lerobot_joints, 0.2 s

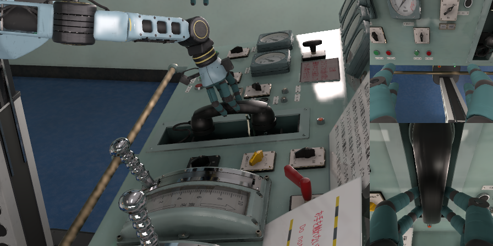R joints 90 11 -109 62 -103 58 149, 653 -52 973, 43 1 -90, -1 100 1, 31, tips 19 -22 130, 19 25 131, -19 23 131, -19 -22 131. L joints 114 44 -100 81 -74 99 -53, 532 251 1183, 0 0 -100, 0 -100 0, 112, tips 19 66 131, 19 -66 131, -19 -66 131, -19 66 131. Torso joints 780. Camera 837 -1268 1590, -22 85 -47, 97 22 -6
{"right_j1.pos": 89.8, "right_j2.pos": 10.5, "right_j3.pos": -109.0, "right_j4.pos": 61.5, "right_j5.pos": -103.1, "right_j6.pos": 57.6, "right_j7.pos": 148.7, "right_grip.pos": 28, "right_thumb_x.pos": 18.7, "right_thumb_y.pos": -22.3, "right_thumb_z.pos": 130.3, "right_index_x.pos": 18.6, "right_index_y.pos": 24.9, "right_index_z.pos": 131.4, "right_middle_x.pos": -18.6, "right_middle_y.pos": 22.7, "right_middle_z.pos": 130.6, "right_ring_x.pos": -18.6, "right_ring_y.pos": -21.9, "right_ring_z.pos": 130.7, "left_j1.pos": 113.5, "left_j2.pos": 44.0, "left_j3.pos": -100.0, "left_j4.pos": 80.8, "left_j5.pos": -74.5, "left_j6.pos": 99.0, "left_j7.pos": -53.4, "left_grip.pos": 100, "left_thumb_x.pos": 18.6, "left_thumb_y.pos": 66.1, "left_thumb_z.pos": 131.0, "left_index_x.pos": 18.6, "left_index_y.pos": -66.1, "left_index_z.pos": 131.0, "left_middle_x.pos": -18.6, "left_middle_y.pos": -66.1, "left_middle_z.pos": 131.0, "left_ring_x.pos": -18.6, "left_ring_y.pos": 66.1, "left_ring_z.pos": 131.0, "t1.pos": 779.9}

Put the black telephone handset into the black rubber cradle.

{"right_j1.pos": 88.1, "right_j2.pos": 9.5, "right_j3.pos": -109.5, "right_j4.pos": 59.4, "right_j5.pos": -103.8, "right_j6.pos": 56.1, "right_j7.pos": 148.3, "right_grip.pos": 14, "right_thumb_x.pos": 18.6, "right_thumb_y.pos": 6.3, "right_thumb_z.pos": 117.4, "right_index_x.pos": 18.6, "right_index_y.pos": -18.1, "right_index_z.pos": 106.4, "right_middle_x.pos": -18.6, "right_middle_y.pos": -16.2, "right_middle_z.pos": 108.6, "right_ring_x.pos": -18.6, "right_ring_y.pos": 18.8, "right_ring_z.pos": 106.3, "left_j1.pos": 113.5, "left_j2.pos": 44.0, "left_j3.pos": -100.0, "left_j4.pos": 80.9, "left_j5.pos": -74.5, "left_j6.pos": 99.0, "left_j7.pos": -53.4, "left_grip.pos": 100, "left_thumb_x.pos": 18.6, "left_thumb_y.pos": 66.1, "left_thumb_z.pos": 131.0, "left_index_x.pos": 18.6, "left_index_y.pos": -66.1, "left_index_z.pos": 131.0, "left_middle_x.pos": -18.6, "left_middle_y.pos": -66.1, "left_middle_z.pos": 131.0, "left_ring_x.pos": -18.6, "left_ring_y.pos": 66.1, "left_ring_z.pos": 131.0, "t1.pos": 780.0}
